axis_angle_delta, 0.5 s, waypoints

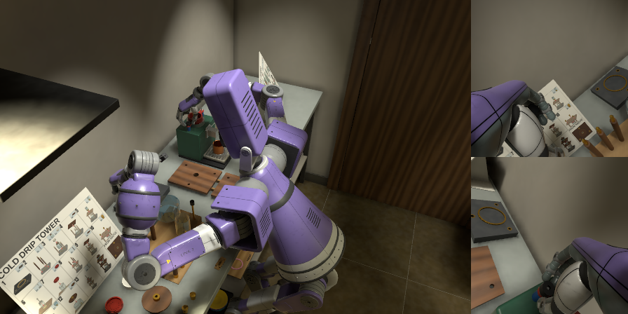R 566 -397 214, -1 0 -100, 83 56 -1, 24, tips 15 27 124, 24 66 125, 6 66 125, -10 40 63. L 418 250 384, 0 0 -100, -99 15 0, 43, tips 15 -18 124, 24 -75 126, 6 -76 125, -10 -40 66. Base. Camera -247 980 1313, 30 -71 -64, -92 -39 1

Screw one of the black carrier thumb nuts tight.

right position: 0.0 0.1 0.0; rotation: 0.01 -0.01 1.00 37.8; gripper: 2.4; thumb: 0.0 0.0 0.0; index: 0.0 0.0 0.0; middle: 0.0 -0.1 0.0; ring: 0.0 0.0 0.3
left position: 0.0 0.0 0.0; gripper: 4.2; thumb: 0.0 -0.1 0.0; index: 0.0 0.1 0.0; ring: 0.0 0.0 0.0
